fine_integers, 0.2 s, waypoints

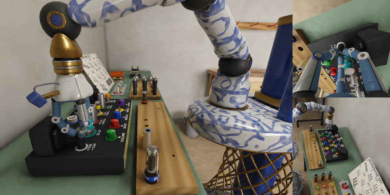R 591 231 113, 0 0 -100, 68 -74 0, 12, tips 0 -15 147, 12 6 146, -12 6 146. Base. Camera 435 577 318, -5 -95 -32, -100 5 1
59117,23142,11257,29257,11381,-98,1180,0,-1457,14673,1185,634,14633,-1211,637,14637,0,0,0

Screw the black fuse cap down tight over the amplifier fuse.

59054,23105,10757,31198,3665,-89,1402,0,-1408,14655,1214,982,14772,-1459,745,14772,-4,8,5
